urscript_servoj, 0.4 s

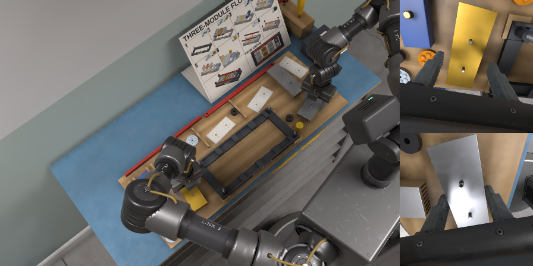R joints 89 55 -120 128 -65 -19 65, 363 -347 42, 1 0 -100, -100 -7 -1, 56. L joints 101 22 -127 103 -56 3 -28, 504 199 78, 0 0 -100, -29 -96 0, 69. Torso joints 778. Base. Camera 65 467 1499, 34 -28 -90, -76 -64 -9
servoj([1.5597, 0.9536, -2.0900, 2.2302, -1.1419, -0.3259, 1.1374]) # right
rq_move(126) # right
servoj([1.7564, 0.3838, -2.2094, 1.7997, -0.9850, 0.0476, -0.4894]) # left
rq_move(96) # left
set_torso([0.778])
set_base([0.000, 0.000, 0.0000])

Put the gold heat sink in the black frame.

servoj([1.5952, 0.9582, -2.0802, 2.2622, -1.1728, -0.3006, 1.1701]) # right
rq_move(149) # right
servoj([1.7571, 0.3851, -2.2094, 1.8021, -0.9850, 0.0467, -0.4888]) # left
set_base([0.000, 0.000, 0.0003])
